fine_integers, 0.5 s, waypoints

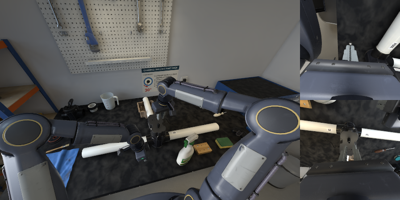R 456 -176 297, 14 3 -99, -20 98 0, 17. L 327 -55 126, -8 -22 -97, 99 4 -10, 2. Base. Camera 57 -20 743, 78 -18 -61, -23 -97 0
45648,-17583,29672,-3066,29806,251,1700,32694,-5479,12626,20848,21994,-3379,234,0,0,0

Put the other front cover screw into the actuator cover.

42067,-12212,27399,-8727,28440,893,1700,33654,-4088,12720,11810,27782,-7531,35,0,4,1
